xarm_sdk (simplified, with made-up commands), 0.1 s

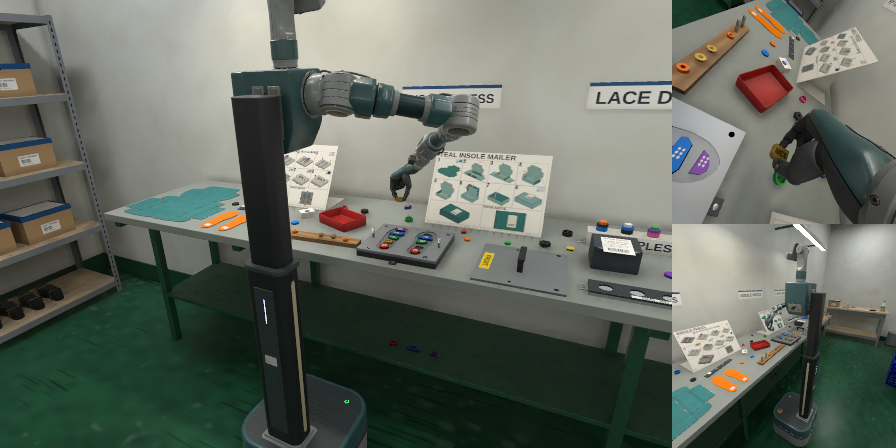R 475 -190 124, 1 -1 -100, 10 99 -1, 8, tips 15 31 124, 15 63 125, 7 45 63, -10 43 56, -22 42 51. Base. Camera -964 -734 603, 81 47 -35, 49 -87 -4
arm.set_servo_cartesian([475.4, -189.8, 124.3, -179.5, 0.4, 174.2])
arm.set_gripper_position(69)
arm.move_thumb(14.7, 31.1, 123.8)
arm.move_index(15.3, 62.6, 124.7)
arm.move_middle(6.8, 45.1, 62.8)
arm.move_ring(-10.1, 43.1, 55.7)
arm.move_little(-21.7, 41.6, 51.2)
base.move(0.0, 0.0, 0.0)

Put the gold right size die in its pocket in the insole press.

arm.set_servo_cartesian([424.4, -224.6, 128.6, -179.3, 0.0, 194.2])
arm.set_gripper_position(0)
arm.move_thumb(16.1, 46.6, 118.9)
arm.move_index(17.3, 47.8, 119.8)
arm.move_middle(6.8, 44.5, 62.6)
arm.move_ring(-10.2, 43.4, 55.5)
arm.move_little(-20.9, 40.7, 52.1)
